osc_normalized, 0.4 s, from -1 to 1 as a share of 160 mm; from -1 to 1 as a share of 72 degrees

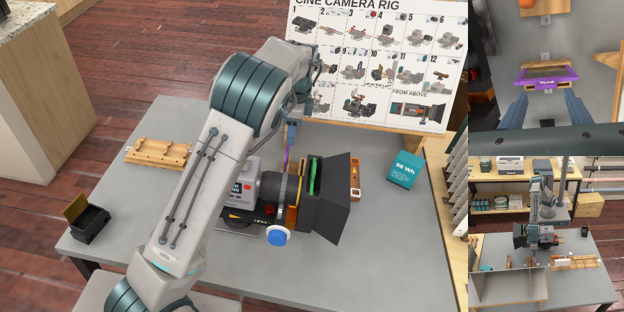R 601 -175 181, 0 0 -100, 100 0 0, 51. Base. Camera -112 -196 795, 68 18 -71, 23 -97 -2

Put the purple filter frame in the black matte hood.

[0.003, 0.002, -0.184, 0.005, -0.003, 0.000, 0.07, 0.000, 0.000, 0.000]
